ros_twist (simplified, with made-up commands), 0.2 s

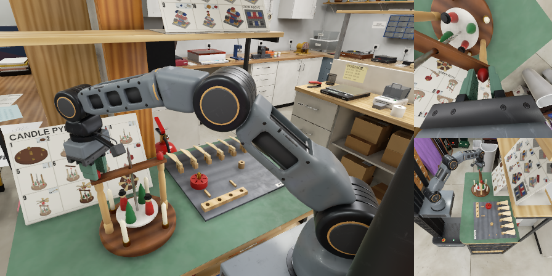R 477 404 251, 1 1 -100, -71 70 0, 24. Base. Camera -103 389 622, 78 -42 -47, -47 -88 2

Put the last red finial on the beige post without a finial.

twist: {linear: {x: 0.000, y: 0.000, z: 0.000}, angular: {x: 0.00, y: 0.00, z: 0.00}}
gripper: {position: 0.035}
cmd_vel: {linear: {x: 0.000, y: 0.000}, angular: {z: 0.00}}
